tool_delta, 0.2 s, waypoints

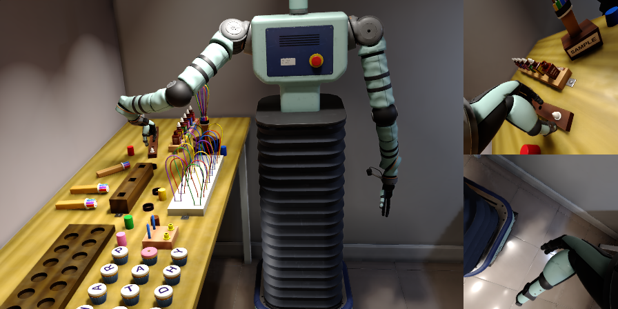R 561 1033 1859, -31 70 -64, 34 71 61, 81, tips 13 -10 103, 18 89 104, 3 90 105. L -375 702 1940, 0 100 1, -42 1 -91, 26, tips 13 -12 105, 13 -66 105, 6 -36 62. Base. Camera 1588, -2 37 93, 100 6 0

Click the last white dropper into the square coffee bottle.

R500500500500500500500t500500500i500500500m500500500 L500501506499500501501t500500500i500500500m500499500 B500500500
